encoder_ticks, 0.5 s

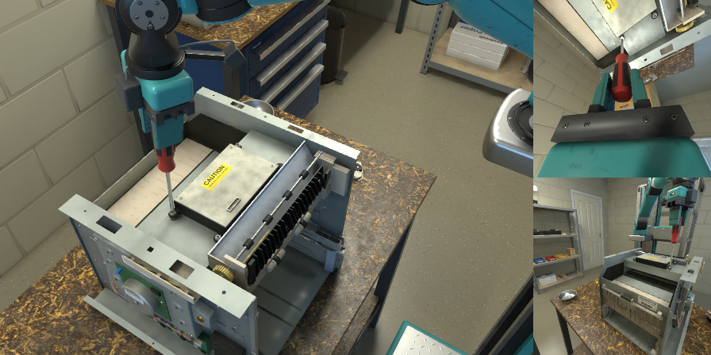R joints -44 49 53 1 74 155, 673 324 494, 6 5 -100, -92 38 -4, 27. Torso joints 904. Camera 278 664 941, 38 -57 -73, -83 -55 0
1548,2602,2649,2057,2890,3817,27,904

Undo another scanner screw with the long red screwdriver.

1547,2598,2661,2048,2881,3092,17,903
